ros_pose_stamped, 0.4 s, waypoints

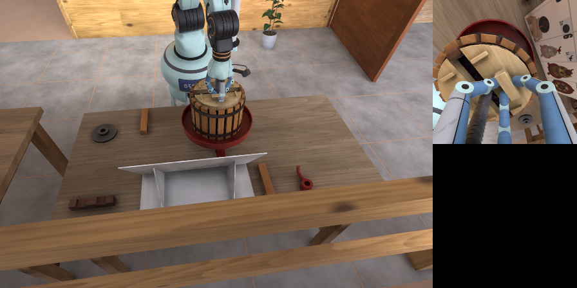R 367 93 251, 1 -2 -100, 53 -85 2, 23, tips 0 -19 145, 20 11 146, -15 7 144. Base. Camera 1071 -3 809, -64 8 -76, 11 99 2
pose: {position: {x: 0.3670, y: 0.0932, z: 0.2515}, orientation: {x: 0.961, y: 0.276, z: 0.004, w: 0.011}}
gripper: {position: 0.0228}
thumb: {thumb_x: 0.0000, thumb_y: -0.0186, thumb_z: 0.1447}
index: {index_x: 0.0196, index_y: 0.0113, index_z: 0.1457}
middle: {middle_x: -0.0154, middle_y: 0.0073, middle_z: 0.1442}
base: {forward: 0.0000, left: 0.0000, turn_left: 0.000}

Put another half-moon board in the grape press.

pose: {position: {x: 0.3668, y: 0.0932, z: 0.2514}, orientation: {x: 0.961, y: 0.276, z: 0.004, w: 0.011}}
gripper: {position: 0.0391}
thumb: {thumb_x: 0.0000, thumb_y: -0.0287, thumb_z: 0.1458}
index: {index_x: 0.0271, index_y: 0.0163, index_z: 0.1457}
middle: {middle_x: -0.0253, middle_y: 0.0136, middle_z: 0.1452}
base: {forward: 0.0001, left: -0.0001, turn_left: 0.000}
